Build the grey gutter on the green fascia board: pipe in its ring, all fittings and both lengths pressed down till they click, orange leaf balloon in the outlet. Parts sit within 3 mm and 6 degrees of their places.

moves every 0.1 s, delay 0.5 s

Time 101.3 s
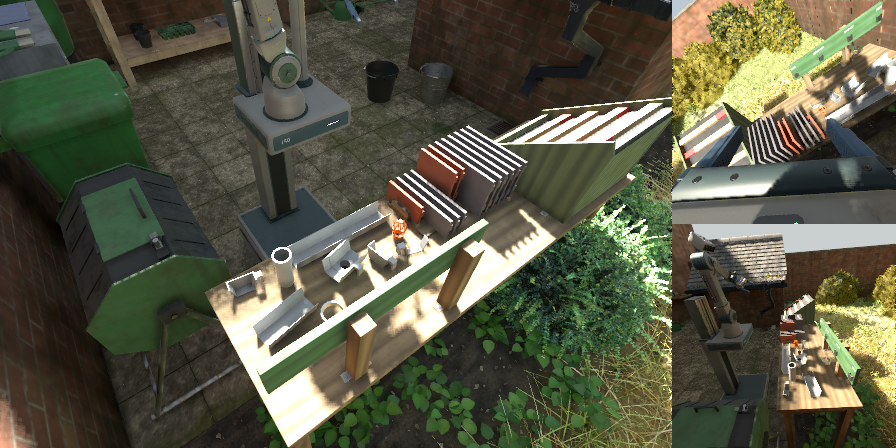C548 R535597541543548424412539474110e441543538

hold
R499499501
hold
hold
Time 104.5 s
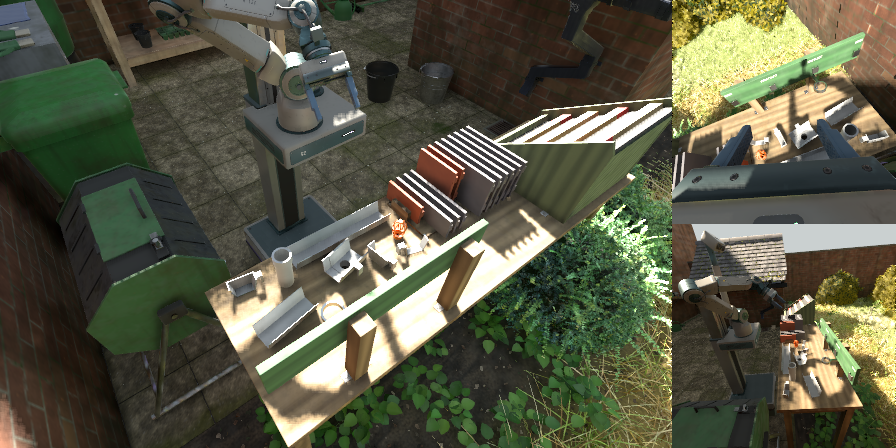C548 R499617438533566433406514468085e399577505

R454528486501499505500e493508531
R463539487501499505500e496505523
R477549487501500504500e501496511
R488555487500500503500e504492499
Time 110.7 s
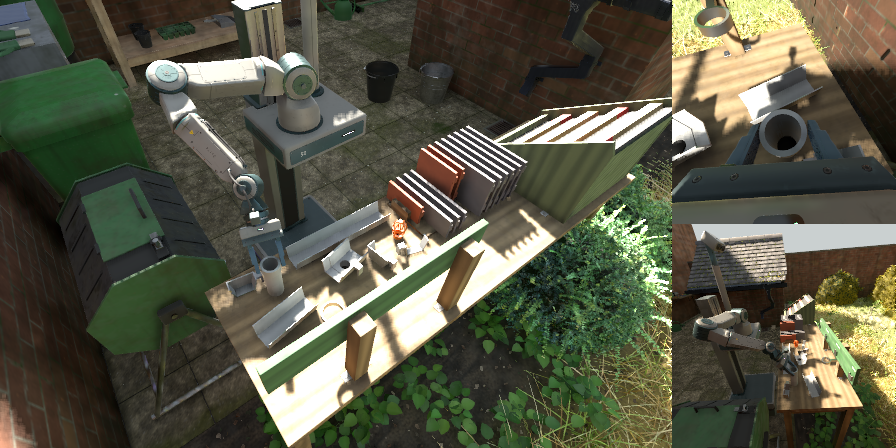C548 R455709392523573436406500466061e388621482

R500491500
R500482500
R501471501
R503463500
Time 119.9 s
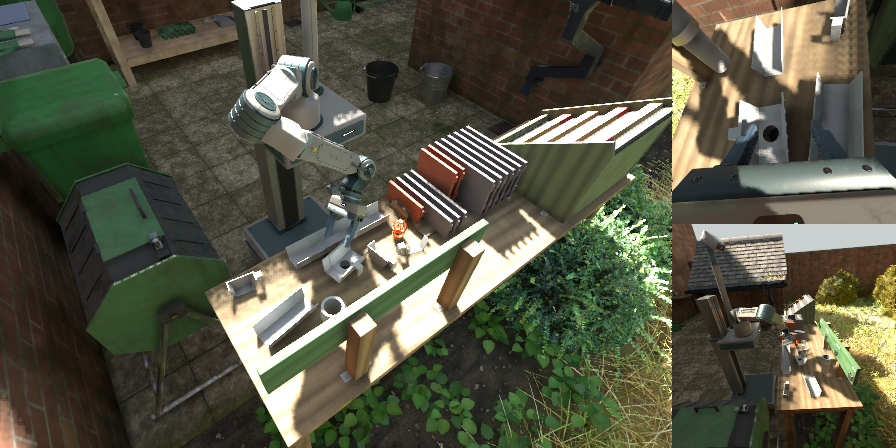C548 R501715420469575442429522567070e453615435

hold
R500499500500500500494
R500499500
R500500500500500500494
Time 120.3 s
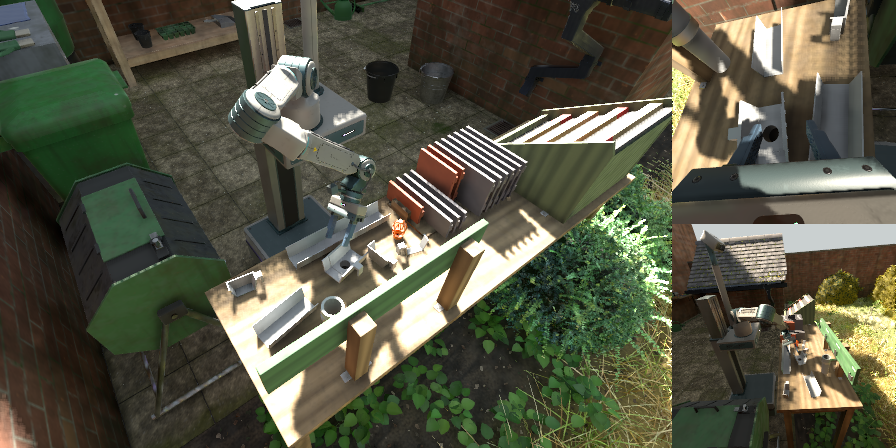C548 R501715420469575442429522567058e453615435

hold
R500500500500500500495
hold
R500501499
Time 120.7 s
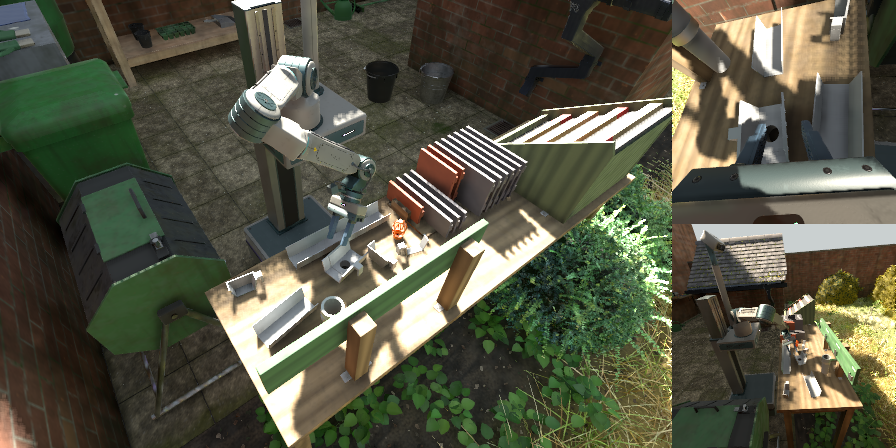C548 R501715420469575442429522567046e453615435

R499510496
R499519492
R498525489
R498524488
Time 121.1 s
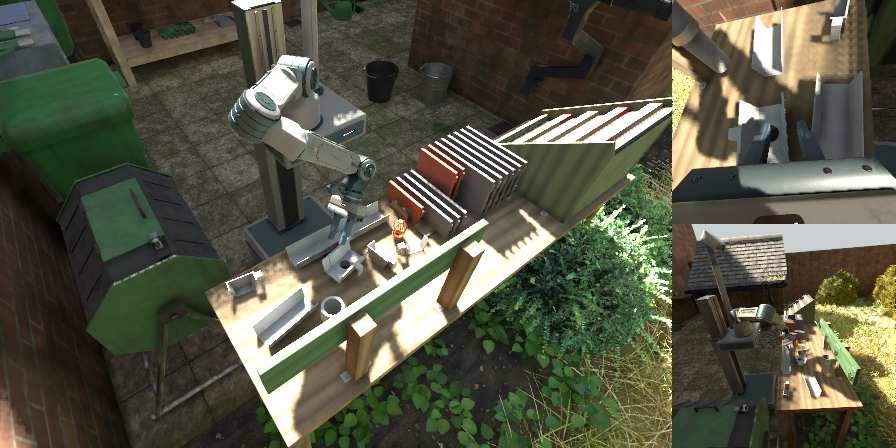C548 R501715420469575442429522567035e453615435

R498521491
R499516493
R500509497
hold
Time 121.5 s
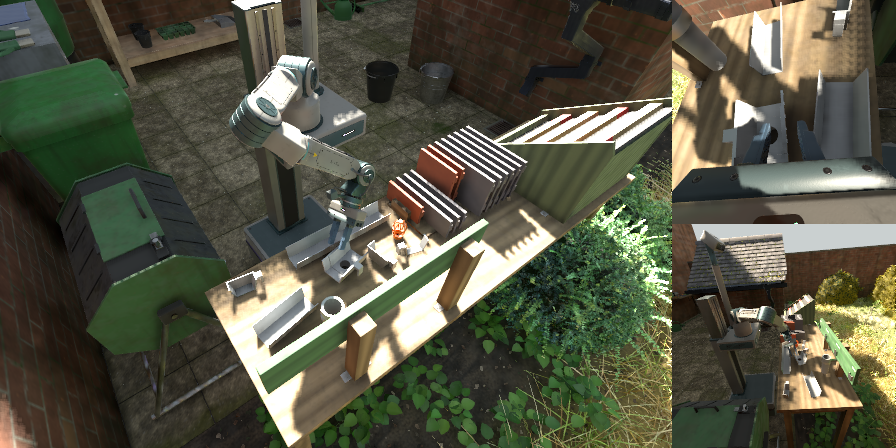C548 R501720418469575442429522567035e454618435

R500500500
hold
R500500500500500500466
hold
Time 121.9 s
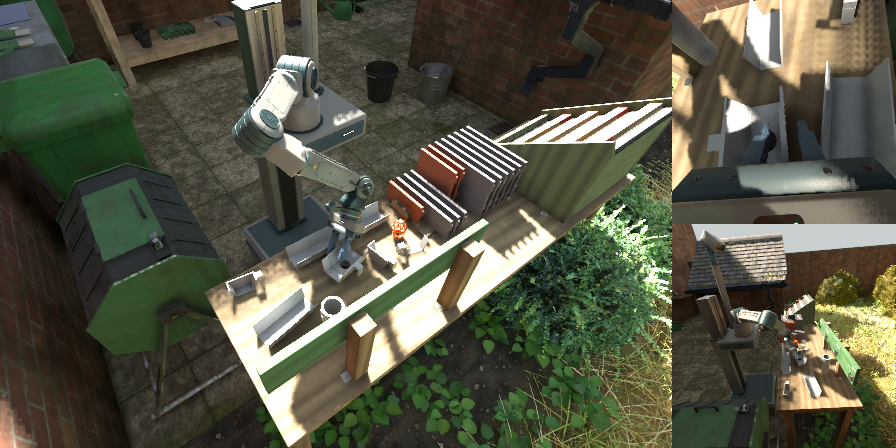C548 R500728414468575442429522567035e454625433

hold
hold
R500498500
R500491500
R500480500
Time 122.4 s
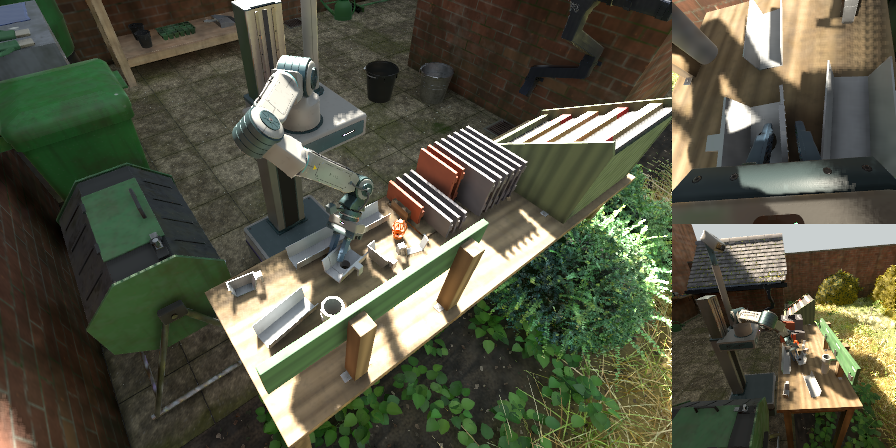C548 R500728414469575442429522567013e454625433

R499466499
R498456497499501500500
R495451486499503500500
R491451475500504500500
R487455464500505500500
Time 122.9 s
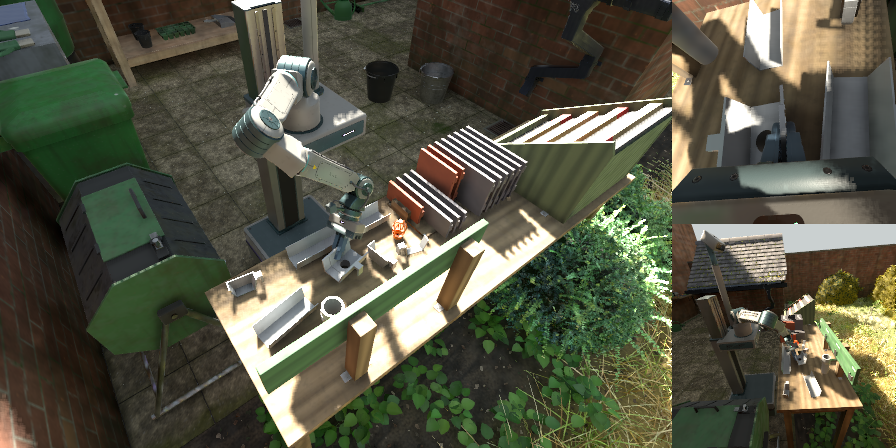C548 R500727415469575442429522567006e454624433

R485459459500506500500
R484463457499507500500
R484464456499508500500
R483464455499507500500
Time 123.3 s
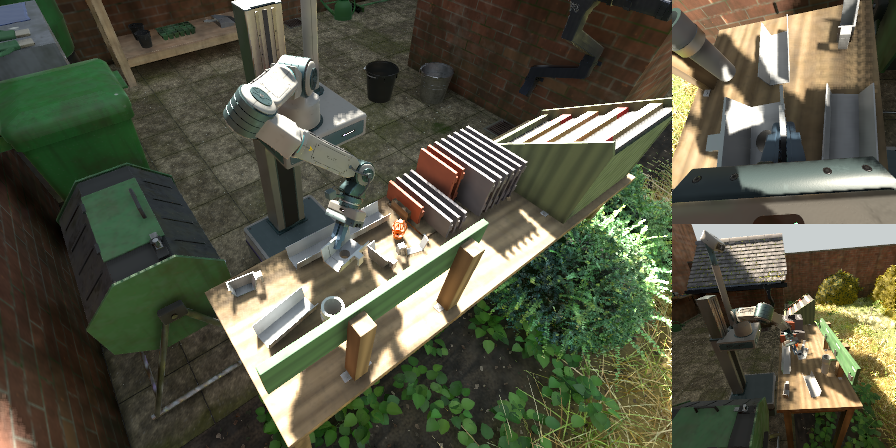C548 R499711412468575442430522567006e450611437

R485464455499507500500
R488467454499506500500
R493473454500504500500
R501485459500502500500
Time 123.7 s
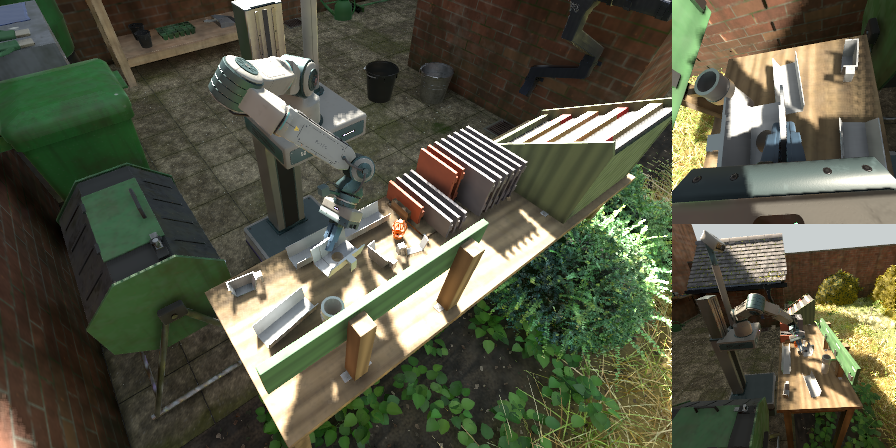C548 R493694397463575445436522573006e444599443

R507497467499501500500
R511504477
R511505484
R506504492
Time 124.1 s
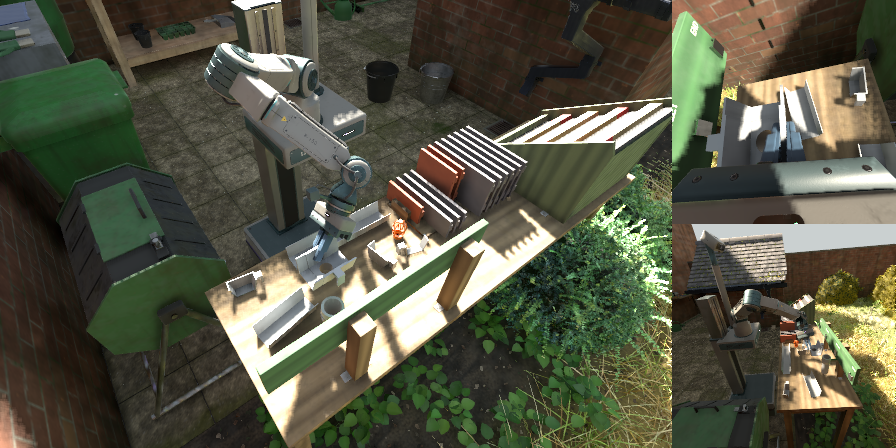C548 R486680378457575449443522580006e443594446

hold
R500500500
hold
hold
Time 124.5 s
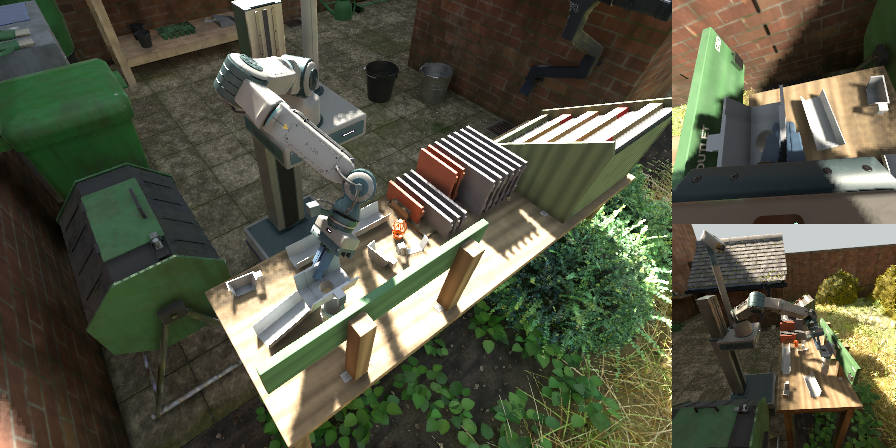C548 R488677364456575450445522581006e449599442

R502501498
R504502496499500499500
R504504496
R503505497
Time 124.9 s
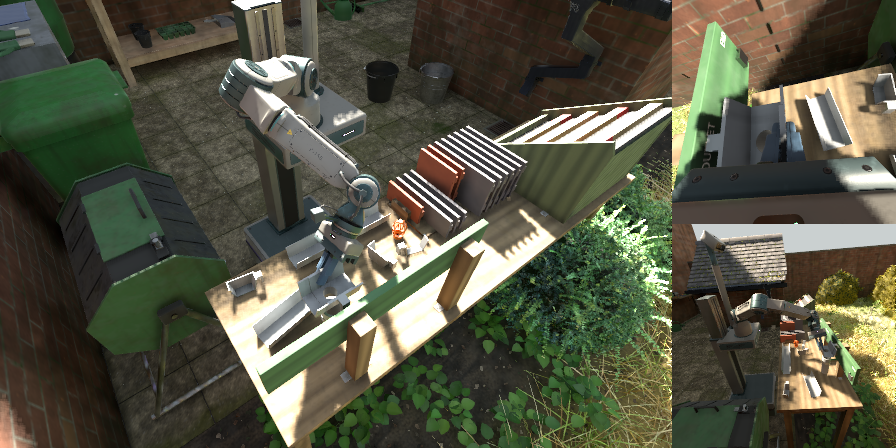C548 R489678362456575450445522581006e450600441

R502507499
R501509500
R500510500
R499510500
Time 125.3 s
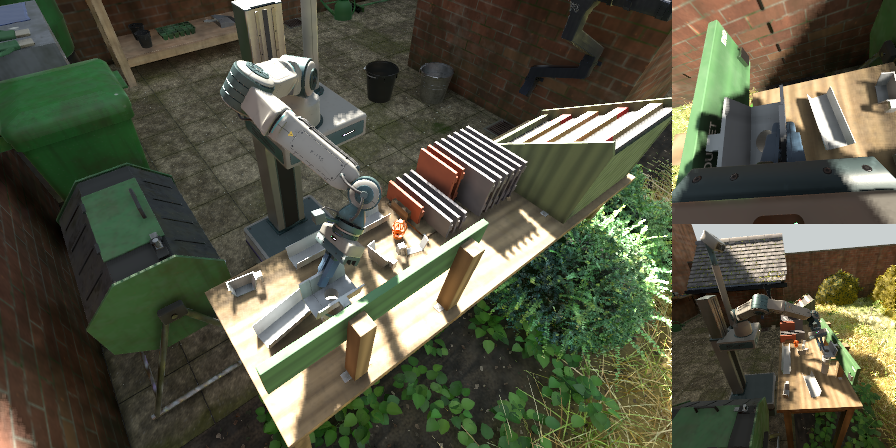C548 R490679360457575449445523581006e451601440

R500510500
R500510500
R500506500
hold
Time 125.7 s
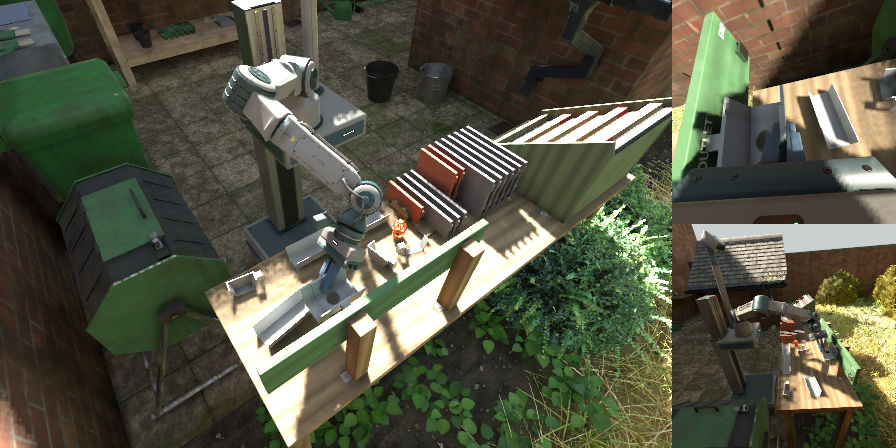C548 R491682360457575449445523580006e452603439

hold
hold
hold
R500503500
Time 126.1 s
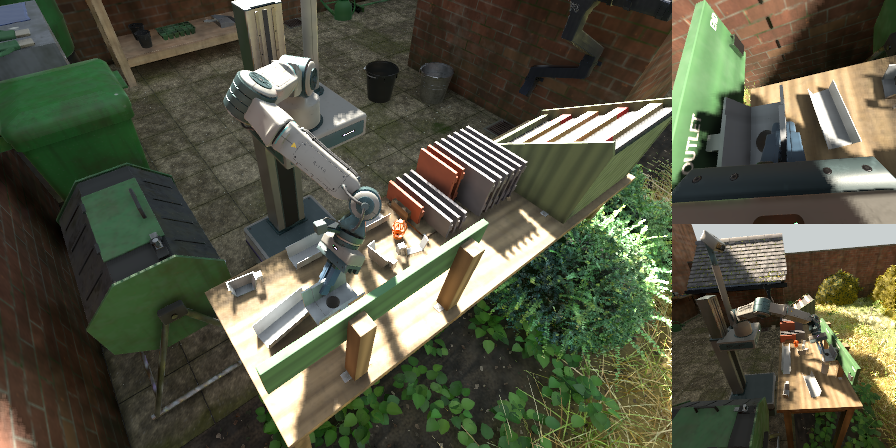C548 R491686360457575449445523580006e452606438

R501507500
R501511500
R500512500
R500516501
R500520501
R500520500
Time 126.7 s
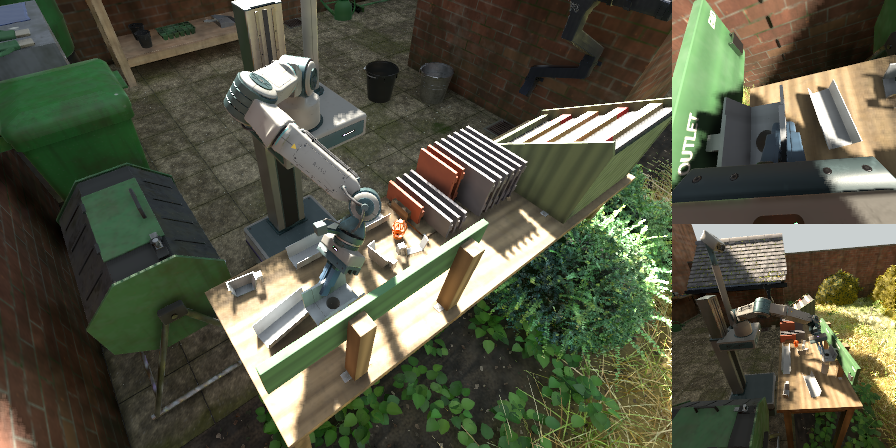C548 R491687360457575449445523580006e452606438

hold
R500514500
R500507500
R500502500
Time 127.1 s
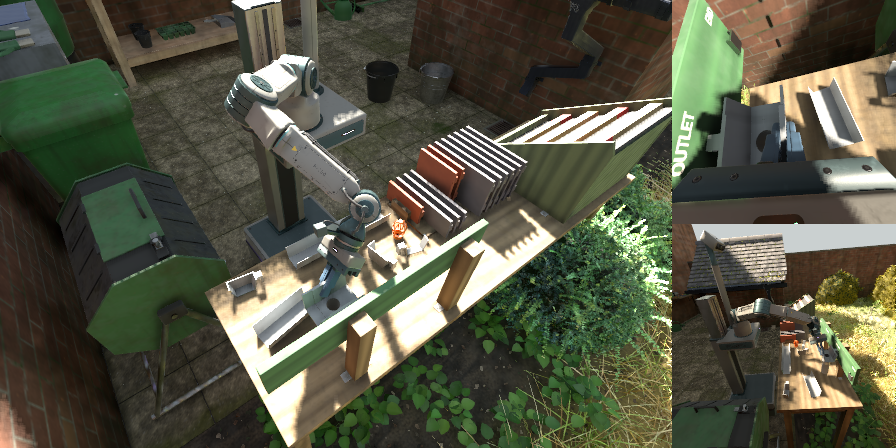C548 R491688360457574449445524580006e453607438

R500498500
R500497500
hold
hold
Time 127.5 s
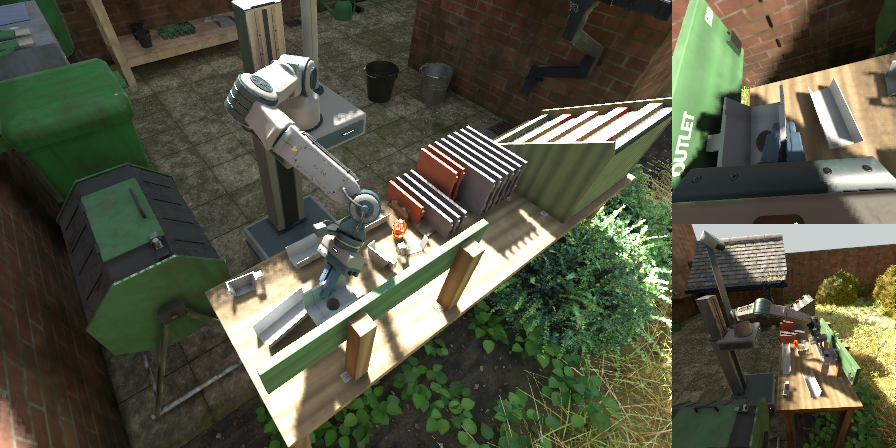C548 R491688360457574449445524580006e453608438

R500497500500499500526
hold
hold
R500501501
R501497502
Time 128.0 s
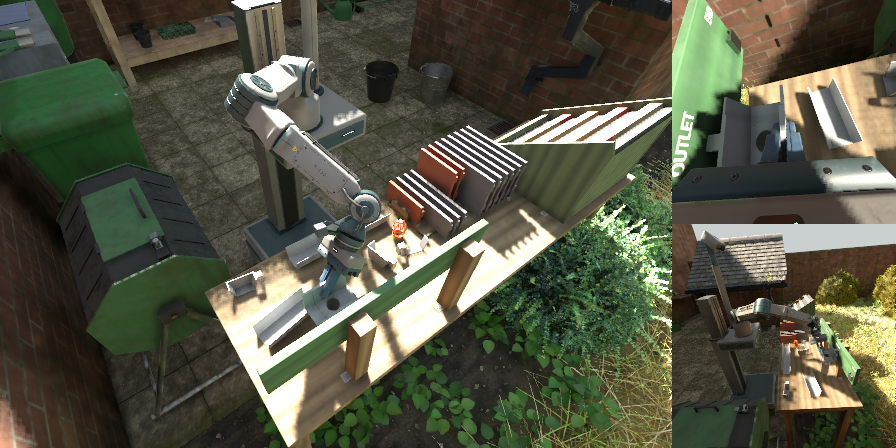C548 R491688360457575449445523581006e453607438

R502490505
R503479509
R505470513e495483508
R509470522
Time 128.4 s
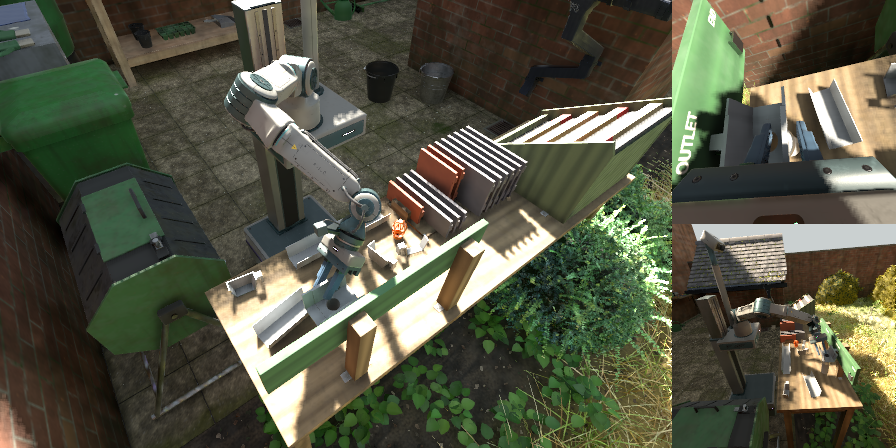C548 R491687360457575449445523580032e452606438

R516479534500499499500
R522492543
R524504546501498500500
R525513546501498500500
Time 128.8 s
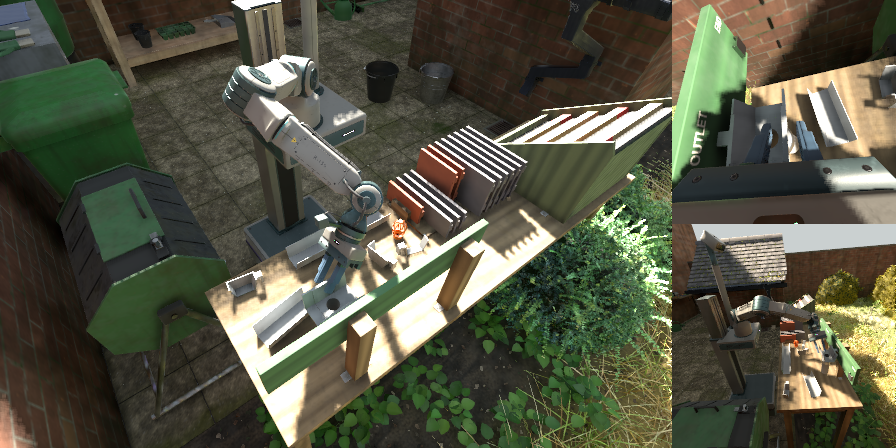C548 R492682362457575449445523580032e452603439

R526517547501498499500
R526516548501498499500
R525516547502497499500
R525516547502497499500
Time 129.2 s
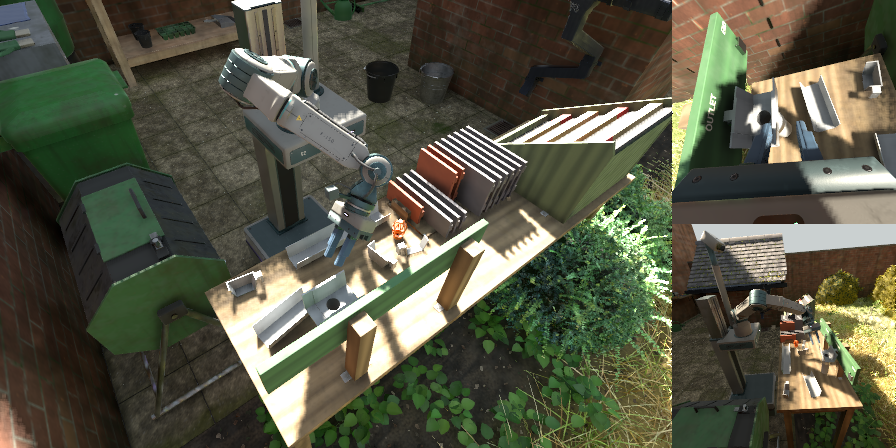C548 R499674376459575448444524579032e451596443

R525516547502497499500
R526516547501497499500
R525518546501497499500
R524521545501497499500
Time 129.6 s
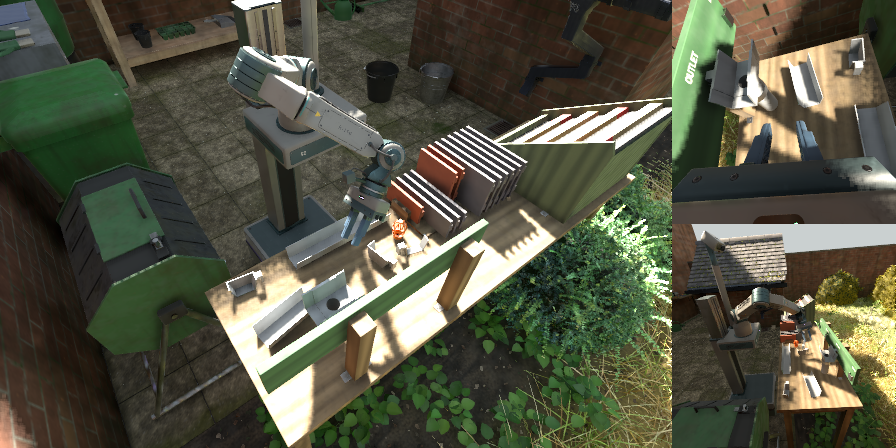C548 R510680396461576447441524577032e456594443

R523525543502497499500e531521492
R522532538e532528491
R518540531501498499500
R513546520501498499500
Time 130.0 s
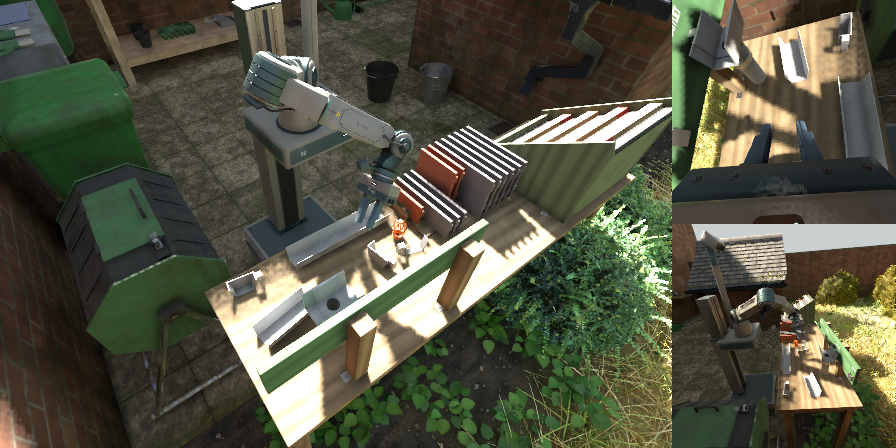C548 R521687415465577447438523575032e465596441

R506548508501498499500
R501543500
R499532497
R499518497
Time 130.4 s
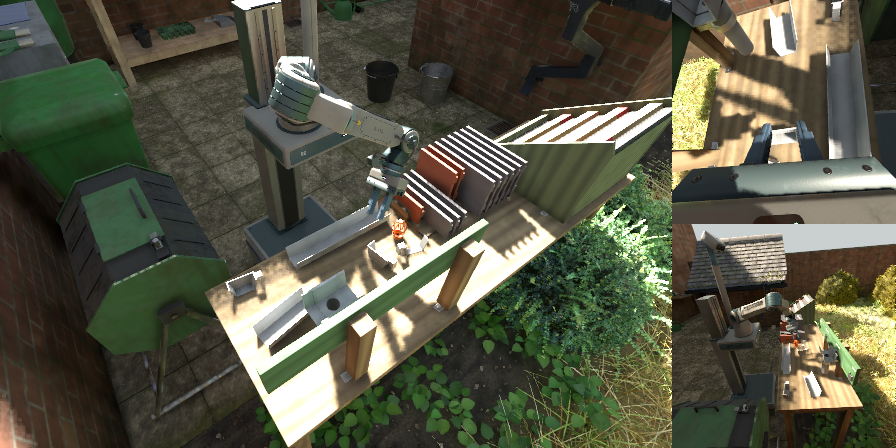C548 R530699431467578447436523573032e477604438

R499508498
hold
hold
hold
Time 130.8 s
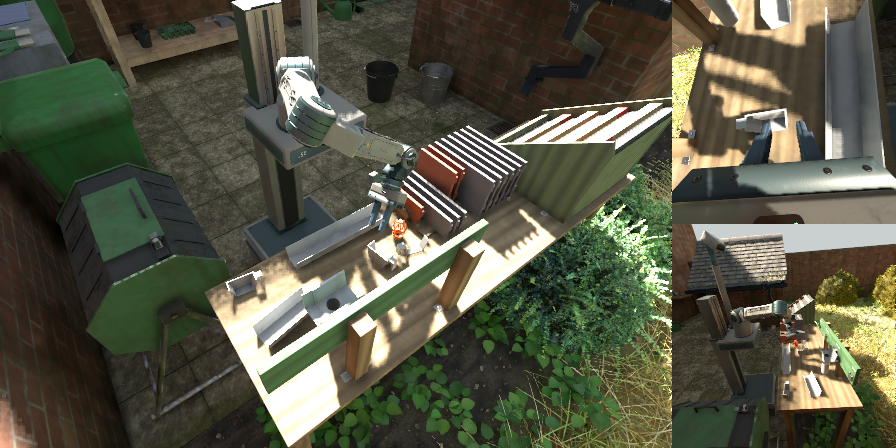C548 R532717435469579447434523572032e486618435

R499509495500499500500
R497518491
R496524488
R496524488500500501500
R496521490
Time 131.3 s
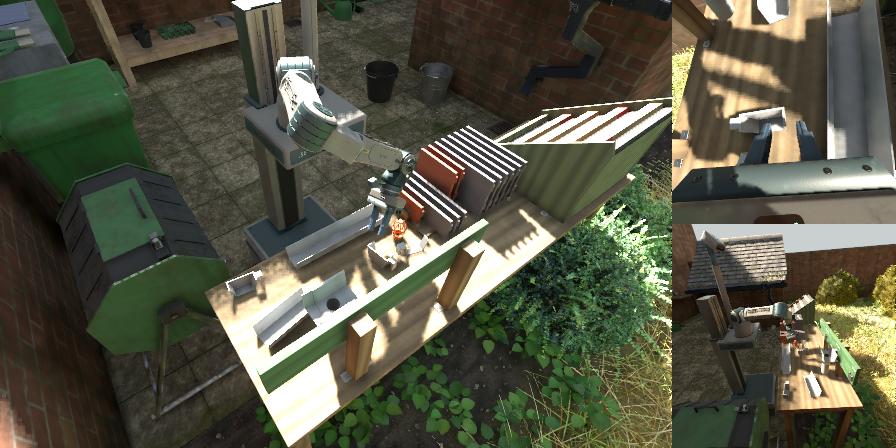C548 R532720434469579447434523572032e486621434

R498515493
R499508496
hold
R500500500
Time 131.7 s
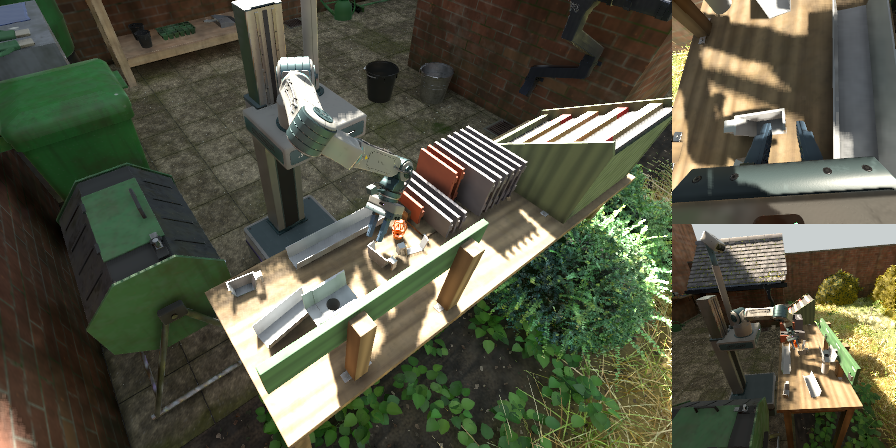C548 R531726431470579447434523571032e486625433

hold
hold
hold
R500500500500500500468
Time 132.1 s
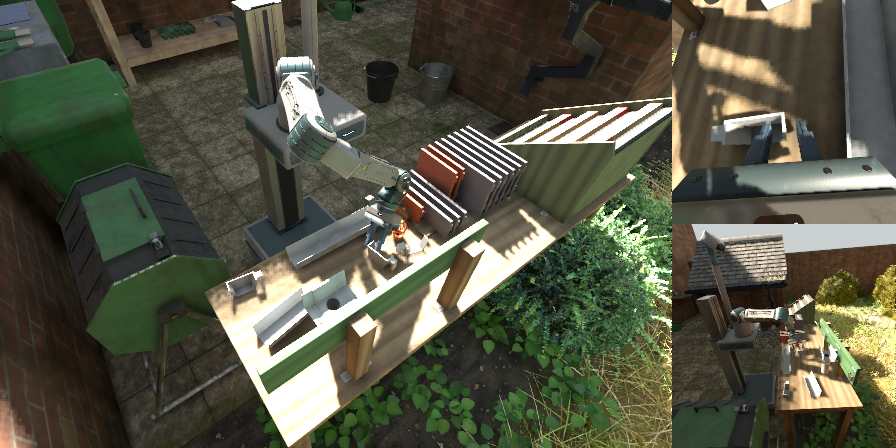C548 R530733428469579447434522571032e486630433

hold
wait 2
R500495500
R500486500
R499473500
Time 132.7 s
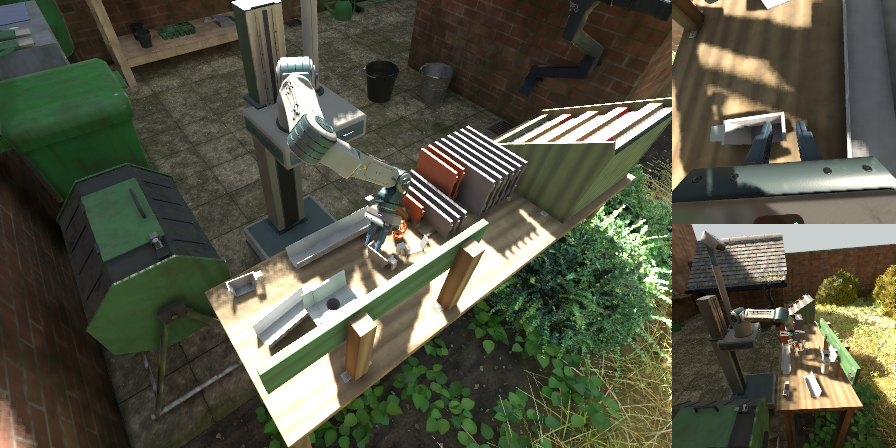C548 R530733428469579447433522571017e486630433

R498462499
R491455493
R480455485
R468460477500501500500
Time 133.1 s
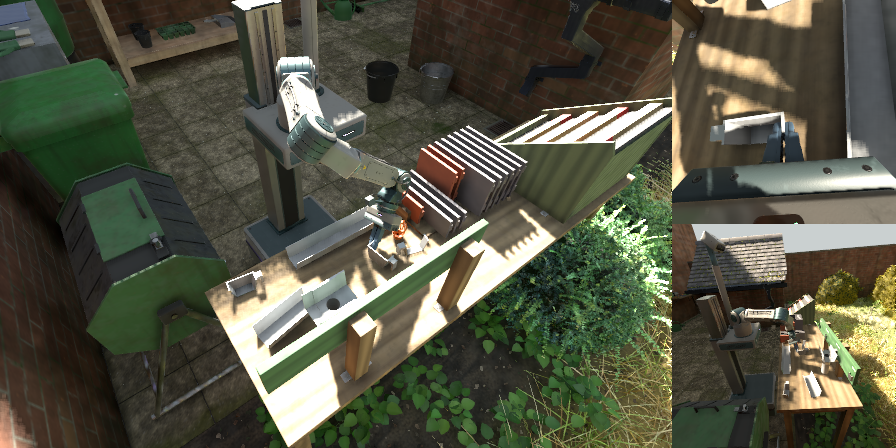C548 R530732428469579447433522571003e486629433

R461467471
R458473468500502500500
R457476468
R457476468500502500500
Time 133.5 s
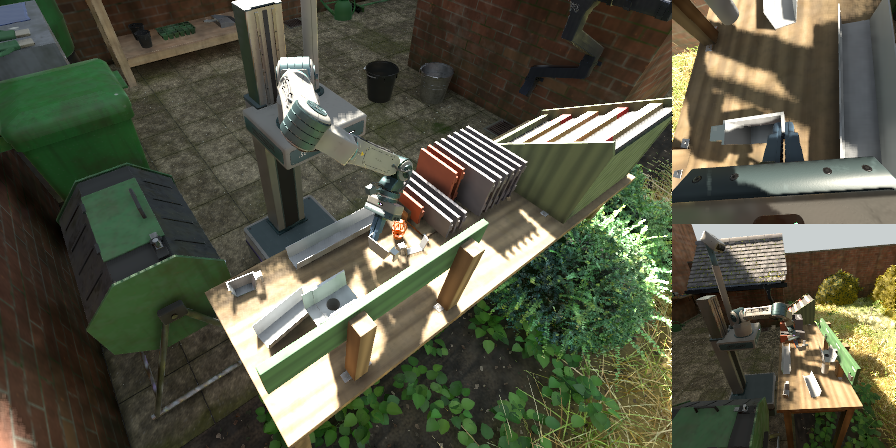C548 R529718427469579447433522571003e481618434

R456476468499502500500
R456476467499502500500
R457476467499502501500
R457476468500502501500
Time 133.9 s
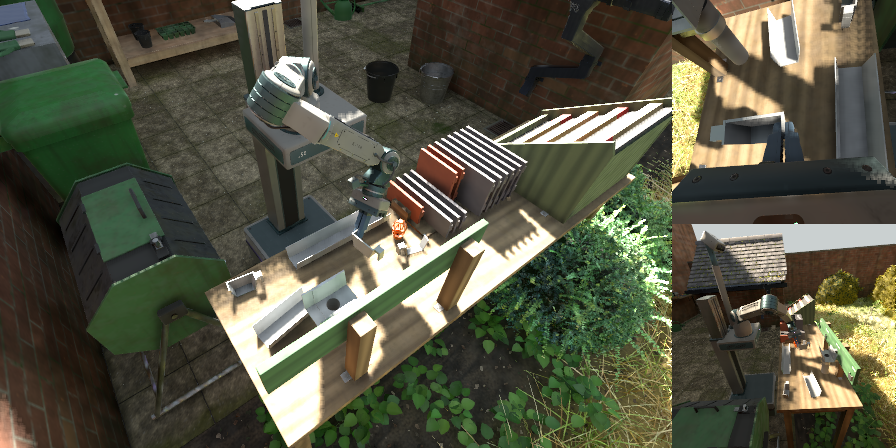C548 R514704416469579447435522572003e463604438

R457476468500502500500
R456476468500502500500
R456476467499502500500
R457476467499502500500
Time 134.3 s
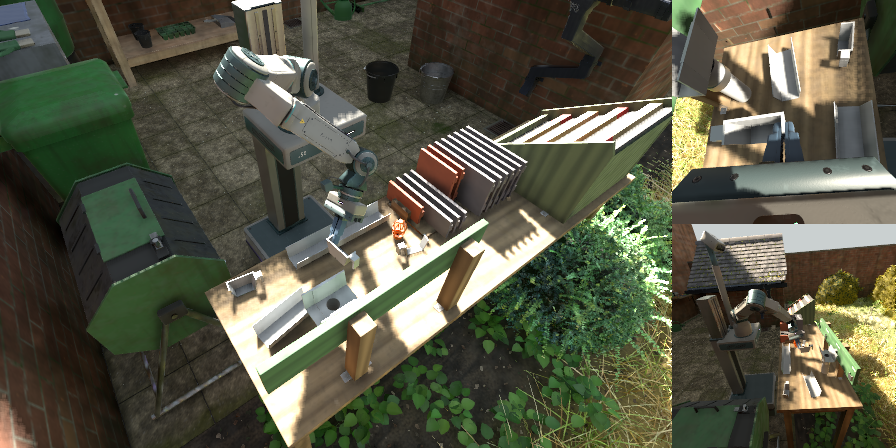C548 R496694403467579448437522574003e446594445

R457476468499502500500
R457475468500502500500
R457476468500502500500
R457476467500502500500
